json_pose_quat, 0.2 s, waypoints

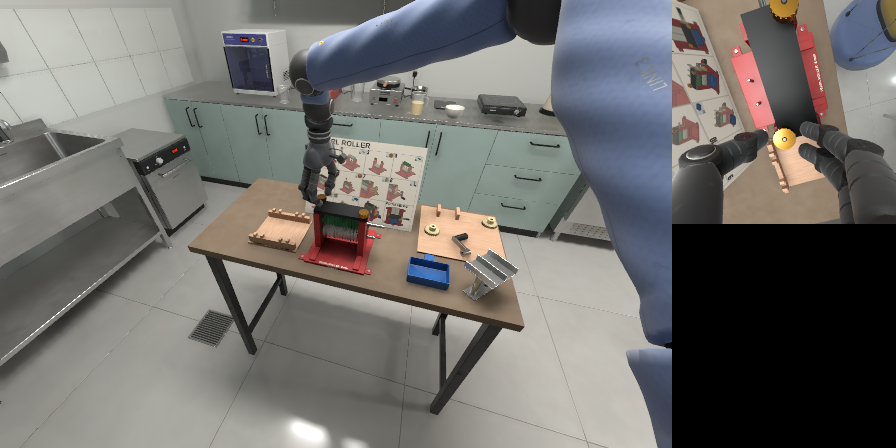R 847 72 192, 0 1 -100, -82 57 0, 39, tips 0 -32 176, 15 30 178, -15 31 178. Base. Head 2 39. Camera 144 1 650, 77 3 -63, 4 -100 0
{"arm": {"position": [0.847, 0.072, 0.192], "rotation": [0.003, -0.464, 0.886, 0.001], "gripper": 0.039, "thumb": [0.000, -0.032, 0.176], "index": [0.015, 0.030, 0.178], "middle": [-0.015, 0.031, 0.178]}, "base": [0.000, 0.000, 0.000], "head": [0.036, 0.680]}

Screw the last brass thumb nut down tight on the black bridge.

{"arm": {"rotation": [0.001, -0.645, 0.764, -0.001], "gripper": 0.040}}
